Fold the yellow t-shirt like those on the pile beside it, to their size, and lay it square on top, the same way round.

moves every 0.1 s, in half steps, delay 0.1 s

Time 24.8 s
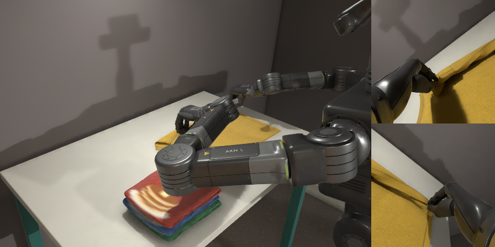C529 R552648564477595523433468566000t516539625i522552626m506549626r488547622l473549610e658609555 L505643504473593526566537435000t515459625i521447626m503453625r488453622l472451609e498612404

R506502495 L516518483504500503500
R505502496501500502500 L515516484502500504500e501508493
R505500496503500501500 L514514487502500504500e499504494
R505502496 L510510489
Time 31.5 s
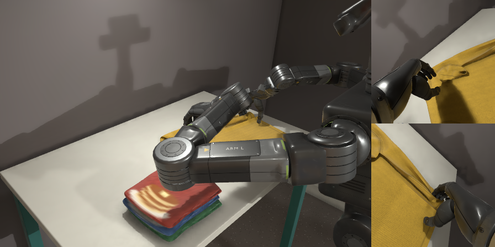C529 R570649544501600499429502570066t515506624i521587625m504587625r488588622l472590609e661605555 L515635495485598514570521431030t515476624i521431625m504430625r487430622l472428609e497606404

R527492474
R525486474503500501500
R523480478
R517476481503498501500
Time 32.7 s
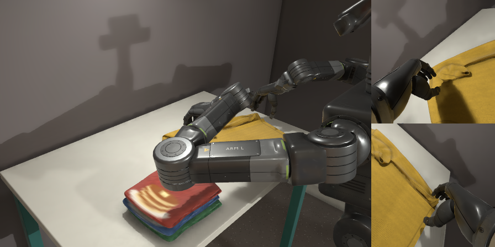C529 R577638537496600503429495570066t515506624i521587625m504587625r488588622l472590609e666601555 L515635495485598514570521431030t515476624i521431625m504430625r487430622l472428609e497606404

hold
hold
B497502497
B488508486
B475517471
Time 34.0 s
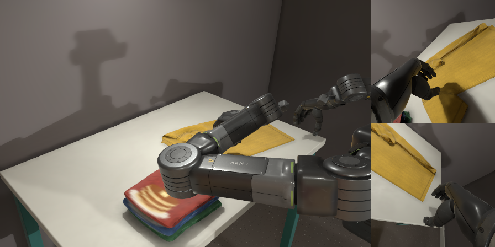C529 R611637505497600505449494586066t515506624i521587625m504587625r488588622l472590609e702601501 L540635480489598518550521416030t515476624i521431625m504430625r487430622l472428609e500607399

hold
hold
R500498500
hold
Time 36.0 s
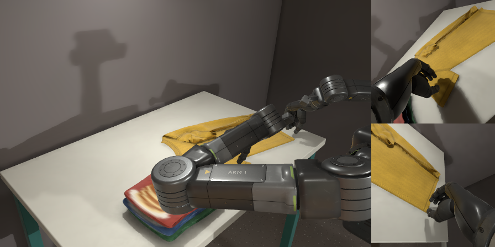C529 R600643513499600502449497586015t515532623i521562625m504563625r488565621l472567609e691603505 L542643464496600506551507414020t515470625i521436625m504435625r487435622l472433609e497609389

R486522507497500499500m500501501 L502522477494500496500
R491520504 L503520483495502498500e500500491
R496518502500500500500 L502518490
R500516500 L502514495497500499500
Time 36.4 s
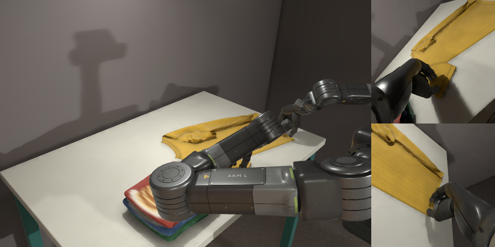C529 R597648514499600501449499586020t515529625i521564625m504564625r488565621l472567609e688606505 L543648460499600502551502414020t515471625i521436625m504436625r487435622l472433609e497610385

R499514498 L503512496
R501510497 L502510499500500500500
R501508497 L501510497
R502506499 L501508497
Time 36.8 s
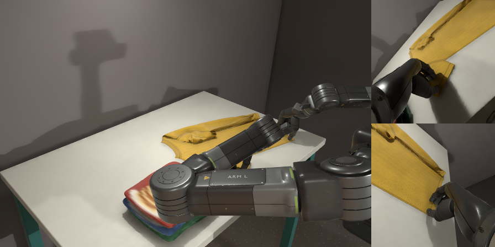C529 R597650514499600502449498586020t515529625i521564625m504564625r488565621l472567609e688607505 L543650459499600501551502414020t515471625i521436625m504436625r487435622l472433609e497611384

R502506499 L501506497
Rt500500499
hold
hold
hold
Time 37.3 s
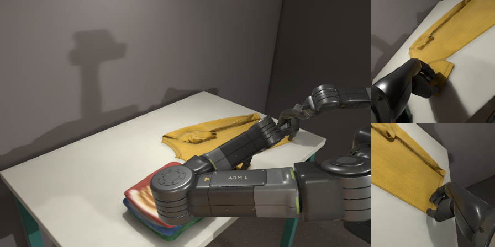C529 R597651514499600502449498586019t515529624i521564625m504564625r488565621l472567609e689608505 L543651459499600501551502414019t515470624i521435625m504436625r487435622l472433609e497611384

Ri501500500m500501500 Li501500500
R500504500t500504500i500496500m500495500r500496500l500495500 L500504500t500496500i500504500m500505500r500505500l500505500
R499504503 L499504503
R499504503i500496500r500495500l500495500 L497504504t500495500i500504500m500505500r500505500l500505500
R499504503t500503500i500496500m500496500r500495500l500494500 L497504504t500495500i500504500m500505500r500505500l500505500
R499502503t500503500i500496500m500496500 L497504504i500504500m500505500r500505500l500505500
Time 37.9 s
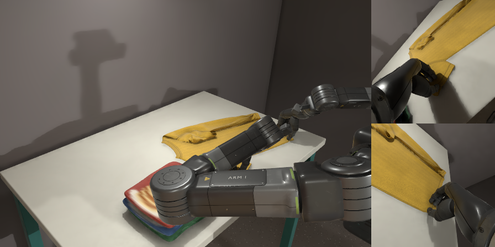C529 R596651515499600502449498586012t515533624i521560625m504559625r488561621l472562609e688608505 L543651460499600501551502414012t514467624i521439625m504440625r487440622l472438609e497611384

R497502504i500496500m500496500r500495500l500494500 L497504504t501496500i500504500m500505500r500505500l501506500
R498502505t500503500i500496500m500496500r500495500l501494500 L497504504t501495500i500504500m500505500r500506500l501506500
Rt500503500i500496500m500496500r500495500l501494500 L497504504i500504500m500505500r500506500l500506500
R499502503t500504500i500496500m500496500r500495500l500494500 Lt500495500i500504500m500505500r500506500l500505500
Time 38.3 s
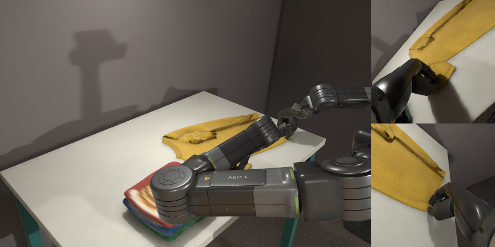C529 R596651516499600502449498586004t515536624i521555625m504554625r488554622l472554610e688608505 L542651461499600501551502414002t515462624i521445625m504446625r487447622l473445609e497611385

Rt500504500i500496500m500496500r500495500 Lt500495500i500504500m500505500r500505500l500505500
Ri500495500m500496501r500495500 Lt500494500i500504500m500505500
Rt500505500i500495499m500496500 Lt500494500i500505500
Rt500506500i500495499m500496500 Lt500493499i500505499
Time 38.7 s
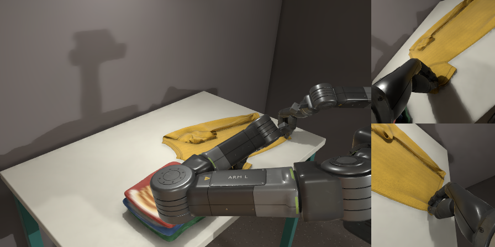C529 R596651516499600502449498586000t515537625i521551626m504550626r488548622l472549610e688608505 L542650461499600502551502414000t515460626i521448626m504451626r487453622l472451609e497611385

Rt501510497i500495498m500497498 Lt502483494i499509497m501506497
Rt503525490i499486494m501493496 Lt503467486i498517493m501510495
Rt505537481i497479490m501488494 Lt505457477i497523489m502512493
Rt506540478i496478489m501487493
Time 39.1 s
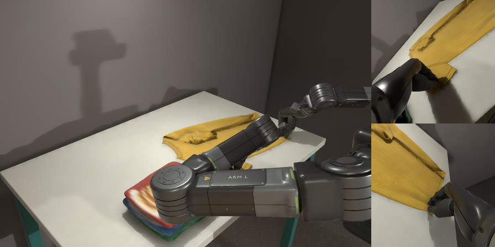C529 R595651516499600502449498586000t515538625i522550626m504550626r488547622l472549609e688608505 L542651461499600502551502414000t514456625i521449626m503453625r487453622l472451609e497611385

Rt505538479 Lt507464480
hold
hold
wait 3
R502502499 L500496500
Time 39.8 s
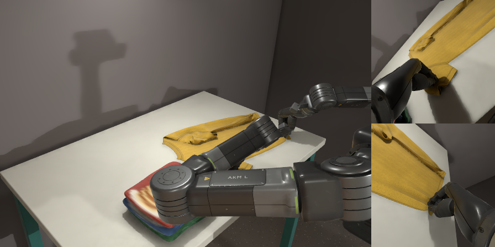C529 R595651516499600502449498586000t515541624i522550625m505549626r488547622l472549609e687608505 L542651461499600502551502414000t513448623i522451625m503455624r487453622l472451609e497611385

R502500499 L499490503
R501496502 L498484505503500501500
R501492502503500501500 L496478506
R499488503 L496474506
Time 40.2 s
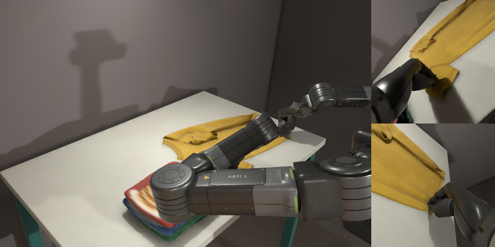C529 R595650517499600502449498586000t515542624i522549625m505549626r488547622l472549609e687607505 L541648462499600503551503414000t513447622i522451625m503455624r487453622l472451609e497610385

R499486503503500501500 L496470506501500502500
R499486503503500501500 L496472506504500503500
R499486503 L496474506t502509502i499499500m501494501r500496500l500496500
R498488501501500502500 L495480504
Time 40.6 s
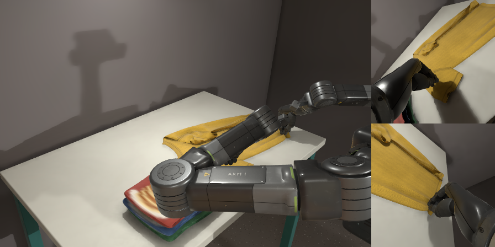C529 R595648517498600504449496586000t514542624i522549625m505549626r488547622l472549609e687607505 L540644464498600504551505414000t513447622i522451625m503455624r487453622l472451609e497609386

R500490500501500502500 L497484504
L499490503t500505500i499504499m500497501
Lt500501499i499506498m500498501
L502498499t500505500i500503499m499497502
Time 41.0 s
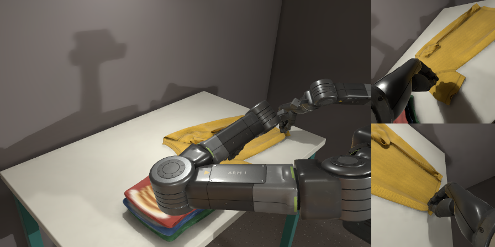C529 R595647518498600504449495586000t514542624i522549625m505549626r488547622l472549609e687606505 L540641465498600504551505414000t514450622i523447627m504453624r487449622l472447609e497607387

Lt499505501m499496502
Lt499504500
hold
Li500502500
L502500499
Lt498504500i500501499m499495502
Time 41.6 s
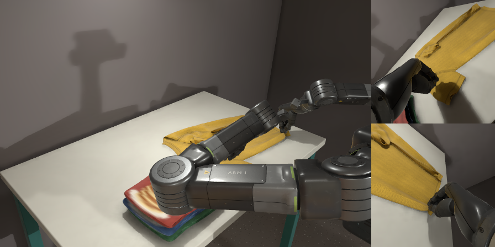C529 R595647518498600504449495586000t514542624i522549625m505549626r488547622l472549609e687606505 L540641465498600504551505414000t515451621i523448626m504454623r487449622l472447609e497607387

hold
Lt498504500
Li501499500m498495503
hold
L504500498t497506501i501495502m498492504r500498500l500498500
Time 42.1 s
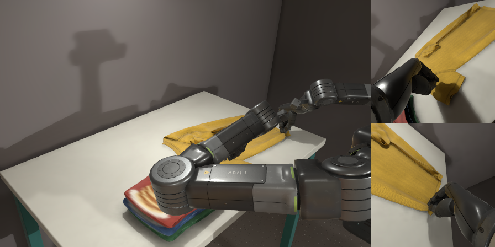C529 R595647518498600504449495586000t514542624i522549625m505549626r488547622l472549609e687606505 L540641465498600504551505414000t514453620i523450626m503454623r487449622l472447609e497608387

L505502496t497515502i502487503m498486503r500494500l499491501
L506504495t499524501i501476503m498480502r500484500l499484500
L508506494497500499500t500523501i502478502m500481500r500483501l500482500
L511508495t501515501i501484500m501487499r500488500
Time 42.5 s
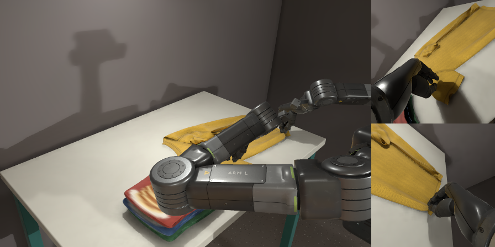C529 R595647518498600504449495586000t514542624i522549625m505549626r488547622l472549609e687606505 L540642464498600504551505414011t511467622i525441628m501440627r487443622l471439610e497608387

R500498500 L511508495496500497500t502506501i499490499m502493499l501492499
L510510493t502501501i498493498m502498499r500495499e501498502
L508512494t502499501i497497499
L506512495i498501498
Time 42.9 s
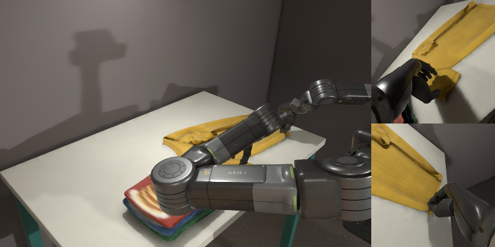C529 R595647518498600504449495586000t514542624i522549625m505549626r488547622l472549609e687606505 L543645463499600502551502414040t513481623i524424628m503427626r487429622l472425609e497608388

L506514495t501499501
L505512496i499502499
L503512496t501499501
L501512497t501498500i499501499m501500499
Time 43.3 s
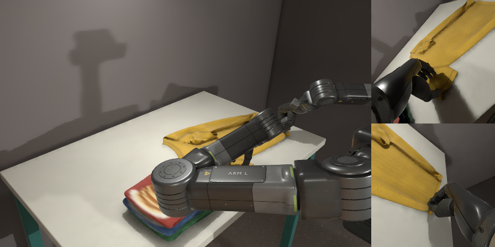C529 R595647518498600504449495586000t514542624i522549625m505549626r488547622l472549609e687606505 L543647462499600502551502414038t514480624i522426626m503427626r487427622l472425609e497610388

L501512497t501499500
L501510497
L501510497
L502508499
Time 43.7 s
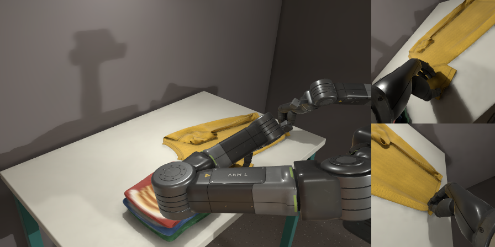C529 R595647518498600504449495586000t514542624i522549625m505549626r488547622l472549609e687606505 L543650462499600502551502414036t515479624i521427625m504427625r487427622l472425609e498612387

L502506499r500502500l500502500
Lt500495500i500502500m500501500r500505500l500505500
Lt501490499i500505500m500502500
Lt502486498i500507499m500503500
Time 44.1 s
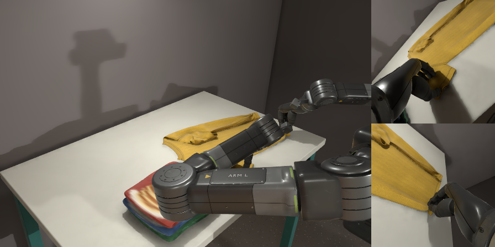C529 R595647518498600504449495586000t514542624i522549625m505549626r488547622l472549609e687606505 L544651462499600502551502414036t514479624i521428625m504428625r487429622l472427609e498612387

Lt501490498m500503500r500503500l500502500
Lt501496499m500503500r500503500l500503500
L501504497t500502501i500501500r500504500l500504500
Lt500504501
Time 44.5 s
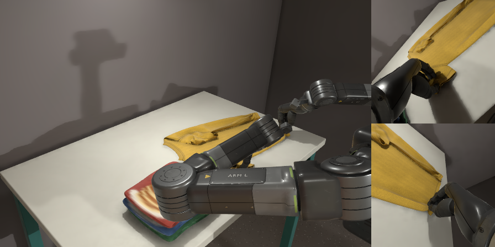C529 R595647518498600504449495586000t514542624i522549625m505549626r488547622l472549609e687606505 L543651463499600502551502414019t516467622i521433624m504431624r487433622l472431609e498612387

Lt500505502i500499501
Lt500503501i500500501r500501500l500501500
L501504497t500498500i500503500m500502500
L499504498t500496499i500504499r500502500l500502500
Lt500495499m500503500
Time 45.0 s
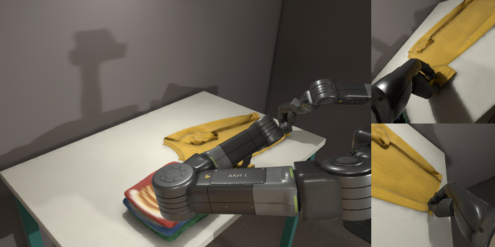C529 R595647518498600504449495586000t514542624i522549625m505549626r488547622l472549609e687606505 L543651463499600502551503414017t516467623i521435625m504434624r487437622l472434609e498612387

L500504500i500503499
L500504500l501501500
Li500502500m500501500r500501500l501501500
L499504498t500499500
L500504500i500502500m500501500r500502500l500501500
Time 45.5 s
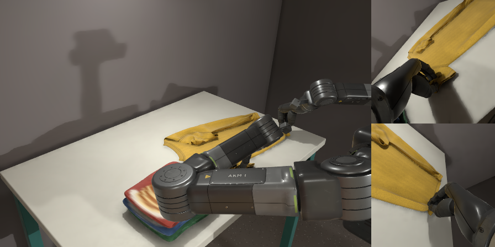C529 R595647518498600504449495586000t514542624i522549625m505549626r488547622l472549609e687606505 L543651463499600502551503414011t516463622i521438624m504436624r487438622l473436609e498612387

L498504501t500498500l500501500
Ll500502500
Li500501500m500500501
L500504500t500499500i500501500m500501501r500501500
L498504501
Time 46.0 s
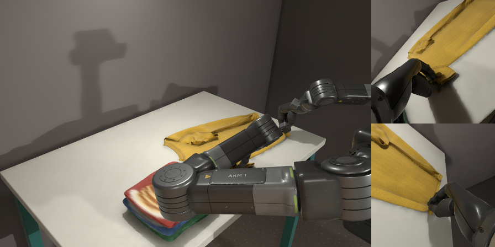C529 R595647518498600504449495586000t514542624i522549625m505549626r488547622l472549609e687606505 L543651463499600502551502414008t516462622i521440624m504438624r487440621l473438609e498612387

Lt500499500i500501500r500501500l500501500
Lt500498500i500501501r500501500
Lm500500501r500501500l500501500
Lr500501500l500501500
Lt500498500i500502500m500501501r500502500l500502500
